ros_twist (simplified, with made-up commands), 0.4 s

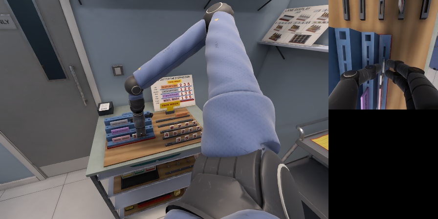R 607 -451 935, 16 -11 -98, -81 55 -19, 9, tips 0 -16 176, 15 16 178, -15 16 178. Base. Head -51 33. Camera 111 -78 1516, 52 -65 -56, -78 -62 0

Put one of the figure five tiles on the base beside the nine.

twist: {linear: {x: 0.013, y: -0.008, z: 0.016}, angular: {x: -0.18, y: -0.26, z: 0.01}}
gripper: {position: 0.011}
thumb: {thumb_x: 0.000, thumb_y: -0.003, thumb_z: 0.000}
index: {index_x: 0.000, index_y: 0.000, index_z: 0.000}
middle: {middle_x: 0.000, middle_y: 0.003, middle_z: 0.000}
cmd_vel: {linear: {x: 0.000, y: 0.000}, angular: {z: 0.000}}
head: {pan: 0.00, tilt: 0.00}
